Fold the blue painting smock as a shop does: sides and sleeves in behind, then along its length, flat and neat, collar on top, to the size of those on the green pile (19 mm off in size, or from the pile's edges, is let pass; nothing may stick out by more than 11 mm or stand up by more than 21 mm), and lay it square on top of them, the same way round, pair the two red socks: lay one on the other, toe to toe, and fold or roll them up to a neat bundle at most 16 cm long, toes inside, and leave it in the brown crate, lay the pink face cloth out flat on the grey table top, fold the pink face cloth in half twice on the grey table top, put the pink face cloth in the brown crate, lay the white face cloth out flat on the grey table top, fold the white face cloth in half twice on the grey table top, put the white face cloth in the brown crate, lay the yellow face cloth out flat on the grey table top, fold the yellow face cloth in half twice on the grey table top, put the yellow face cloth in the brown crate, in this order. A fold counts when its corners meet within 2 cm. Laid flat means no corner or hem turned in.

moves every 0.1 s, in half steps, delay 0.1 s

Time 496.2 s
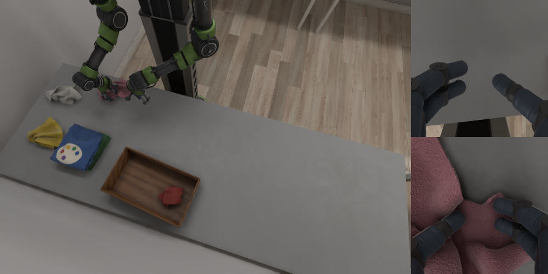C570 R357760410500600500448500415030t500476645i512523647m488523646e393660454 L408744394500600500415500552026t500522646i512479647m488479647e499661416

Rt500501500i500499501m500500501
R500504500t500505500i500495500m500496500
R498504498
R497504495t500505500i500494500m500495500
R497504495t500505500i500494500m500495500
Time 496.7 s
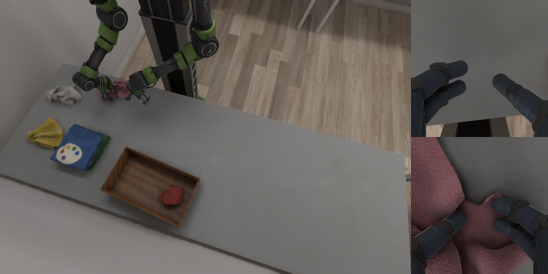C570 R356760410500600500448500415023t500480645i512519647m488520646e393660453 L408744394500600500415500552026t500522646i512479647m488479647e499661416

R497502495t500505500i500495500
R497502495i500494500m500495500
R497504493t500504500i500495500m500496500
R497504493t500504500i500495500m500496500
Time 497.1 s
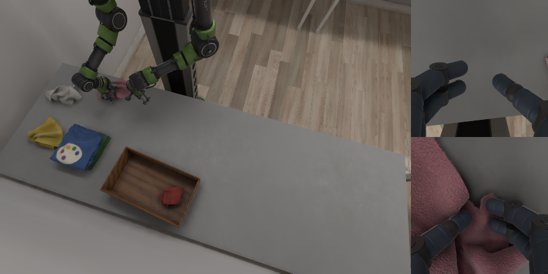C570 R356760409500600500448500415014t500484645i512514647m488516646e392660453 L408744394500600500415500552026t500522646i512479647m488479647e499661416

R497504493t500504500i500494500m500496500
R497502493t500504500i500495500m500496500
R497504493t500505500i500494500m500496501
R497504493t500500499i500494500m500496501
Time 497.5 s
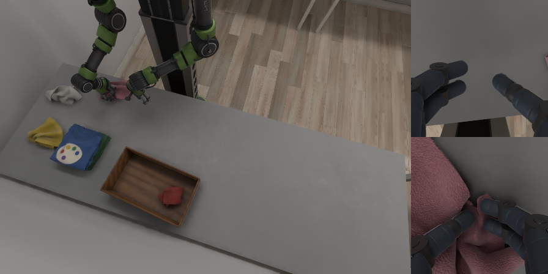C570 R355760408500600500448500415006t500487646i512509647m488511646e391661451 L408744394500600500415500552026t500522646i512479647m488479647e499661416

R497504495t500500499i500494499m500496500
Ri500493499m500495500
Rt500501500i500495499m500495500
Rt500501500m500495500
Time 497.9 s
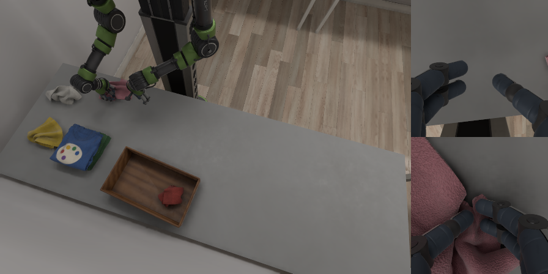C570 R354760407500600500448500415003t500485646i512504647m488507647e391661451 L408744394500600500415500552026t500522646i512479647m488479647e499661416

Rt500501500m500494500
Rt500508497i500493497m500494497
Rt500518492i500486493m500487493
Rt500527486i500479489m500481489
Rt500527486i500479488m500480489
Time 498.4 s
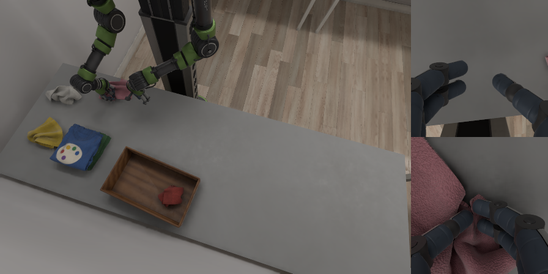C570 R354760407500600500448500415001t500485645i512501647m488504647e391661451 L408744394500600500415500552026t500522646i512479647m488479647e499661416

hold
R502500502498500500500
R502490500496500501500
R500480498494500501500
R501474496493500503500
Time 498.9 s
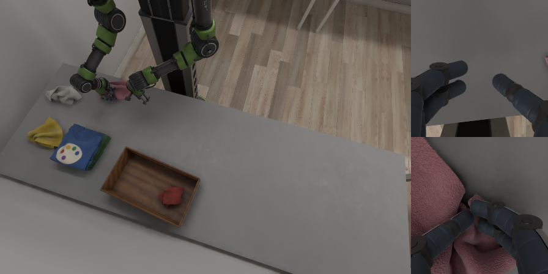C570 R354759407500600499448499415000t500486645i512499646m488504647e391661451 L408744394500600500415500552026t500522646i512479647m488479647e499661416

R501472496493500503500
R501470496493500503500
R499468494491500503500t500526486
R499464484489500502500
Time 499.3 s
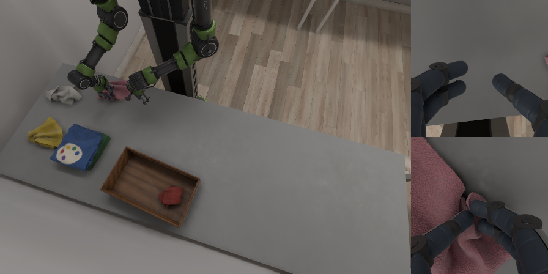C570 R354754406498600495448494415000t500486645i512499646m488504647e394660454 L408744394500600500415500552026t500522646i512479647m488479647e499661416

R496458475485500504500
R495456469485500506500
R493456468483500505500
R494456466483500505500
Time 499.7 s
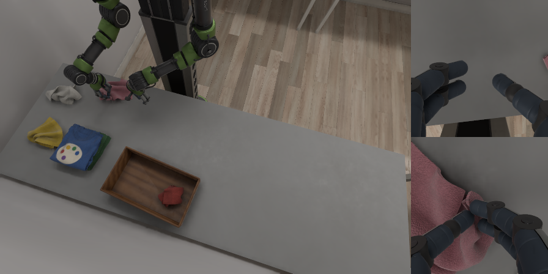C570 R353746401496599486448486416000t500486645i512499646m488505647e396659457 L408744394500600500415500552026t500522646i512479647m488479647e499661416

R494454466483500505500
R496454467485498506500
R496456465485498506500
R497462459485498504500m500479488
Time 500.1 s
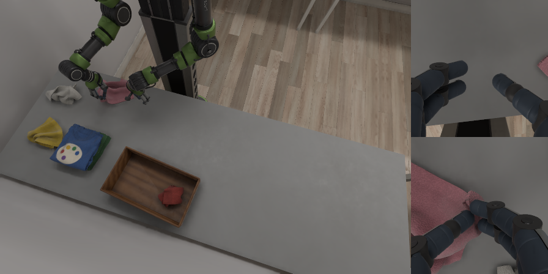C570 R352738394493597477449476417000t500486645i512499646m488505647e397659459 L408744394500600500415500552026t500522646i512479647m488479647e499661416

R496466455485498504500
R496468451487498506500
R496470451487498506500
R498470453487496506500
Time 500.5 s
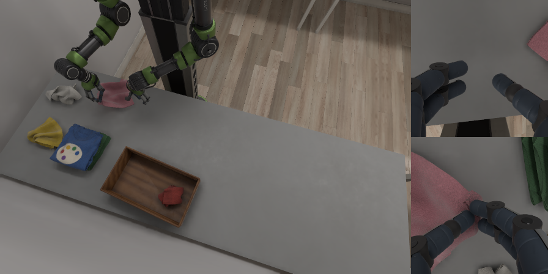C570 R351732386490594468451468419000t500486645i512499646m488505647e396659459 L408744394500600500415500552026t500522646i512479647m488479647e499661416

R498468453487496504500
R498468453487496504500
R498468451487496504500
R498470451487496506500
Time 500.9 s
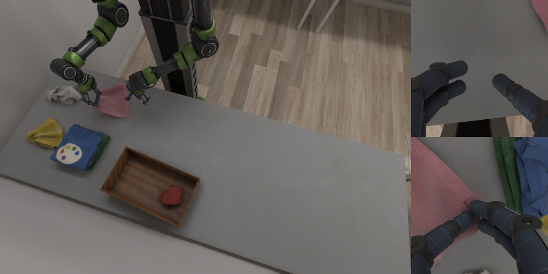C570 R351726376488591460454459421000t500486645i512499646m488505647e394660457 L408744394500600500415500552026t500522646i512479647m488479647e499661416

R497474457487498504500
R499484473
R500492490496500501500
hold
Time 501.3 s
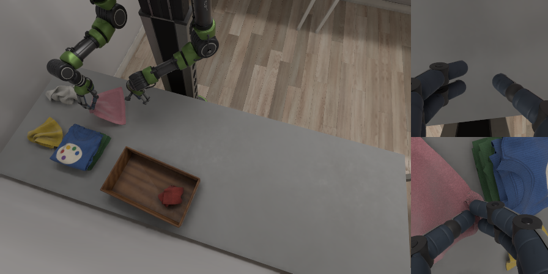C570 R350723370487588455455454423000t500486645i512499646m488505647e392660456 L408744394500600500415500552026t500522646i512479647m488479647e499661416

R502498502
hold
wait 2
R490504508503512496500 L489496482498490502500t500503500i500497500m500497500
R481512517505524493500 L476494461495482503500
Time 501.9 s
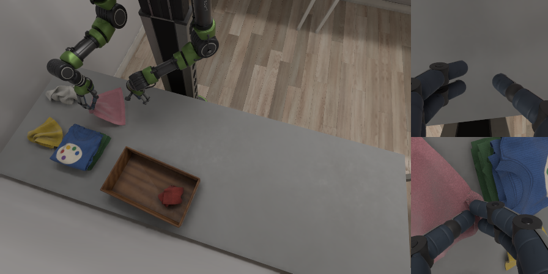C570 R350723370487588455455454423000t500486645i512499646m488505647e392660456 L408744394500600500415500552026t500522646i512479647m488479647e499661416

R472516524508532489500 L466492448493478503500
R469518525508536489500 L465492445493476503500t500501500m500499500
R470516523508536489500 L465492445491476503500
R472516524508536489500 L466492448491476503500
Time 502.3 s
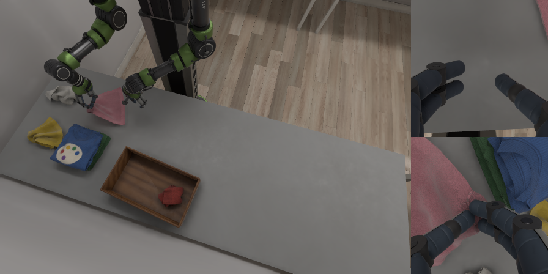C570 R345726374484591462438461432000t500488644i512497645m488504647e392660453 L402743385499600497408500540032t500525646i512477647m488476647e493661414

R474516522508532491500t500521489i500487492 L461498455496478501500
R476518522508530491500 L459504467502480500500
R476520520508528491500 L456508472504484501500
R477520518508528491500 L456510474504484499500
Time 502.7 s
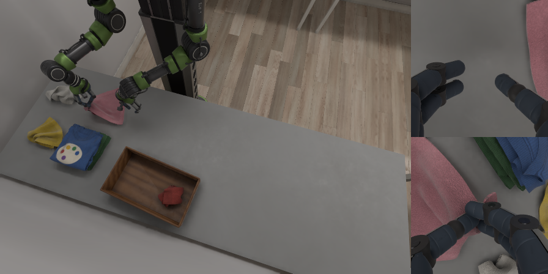C570 R340729377483594470423468444000t500491643i512494644m488504647e391661450 L395743377499600495404500527032t500525646i512476647m488476647e486661410

R477518516507528493500 L455512476504484499500
R479518519509528493500 L455512476504482499500
R479518519509528493500 L457510476504484501500
R481518517507526493500 L459508477504484501500
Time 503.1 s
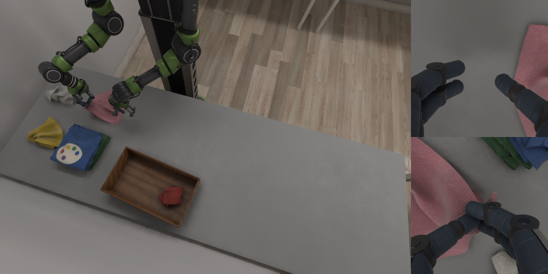C570 R336732380483596476414474455000t500492642i512495644m488504647e389661447 L388745372500600498402500518032t500525646i512476647m488476647e478660406

R487512514505518495500 L472506483
L487502492502494500500
hold
hold
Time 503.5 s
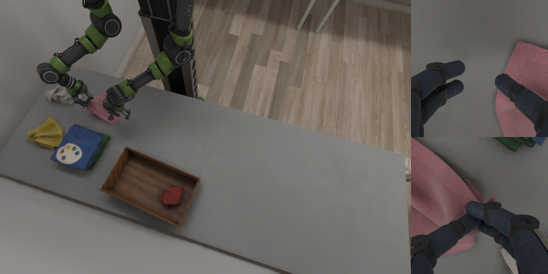C570 R333735382484597482409478465000t500492642i512495644m488504647e387661445 L382746369500600500401500511032t500525646i512476647m488476647e472659403

hold
hold
hold
R502498500
